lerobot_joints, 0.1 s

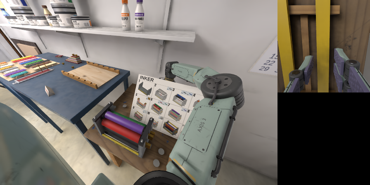R joints 15 115 -118 69 -56 76 -53, 834 164 852, 0 0 -100, 99 12 0, 34. Torso joints 615. Base. Head 32 39. Camera 229 45 1355, 65 41 -64, 53 -85 0
{"j1.pos": 15.1, "j2.pos": 114.6, "j3.pos": -118.0, "j4.pos": 69.0, "j5.pos": -56.0, "j6.pos": 75.8, "j7.pos": -53.5, "grip.pos": 28, "t1.pos": 615.2, "forward.pos": 0.0, "left.pos": 0.0, "turn_left.pos": 0.0, "pan.pos": 32.0, "tilt.pos": 39.5}

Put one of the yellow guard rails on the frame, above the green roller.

{"j1.pos": 15.3, "j2.pos": 114.2, "j3.pos": -117.7, "j4.pos": 69.2, "j5.pos": -56.5, "j6.pos": 75.7, "j7.pos": -53.2, "grip.pos": 28, "t1.pos": 615.7, "forward.pos": -0.2, "left.pos": 0.1, "turn_left.pos": 0.0, "pan.pos": 32.0, "tilt.pos": 39.5}
